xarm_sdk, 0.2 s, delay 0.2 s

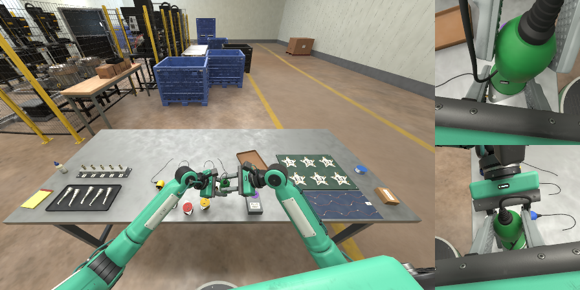R 484 -100 209, 35 77 -54, 93 -20 32, 39. L 512 -104 129, 7 -74 -66, -93 20 -31, 48. Camera 139 -14 722, 75 -12 -65, -16 -99 0
right.set_servo_cartesian([484.2, -99.9, 209.1, 149.5, -51.5, 102.8])
right.set_gripper_position(300)
left.set_servo_cartesian([511.6, -103.9, 129.2, -154.7, -42.8, -119.7])
left.set_gripper_position(368)

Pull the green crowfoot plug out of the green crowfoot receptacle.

right.set_servo_cartesian([482.4, -99.0, 215.4, 149.4, -51.6, 103.0])
right.set_gripper_position(226)
left.set_servo_cartesian([511.3, -103.8, 129.8, -154.7, -42.8, -119.7])
left.set_gripper_position(293)
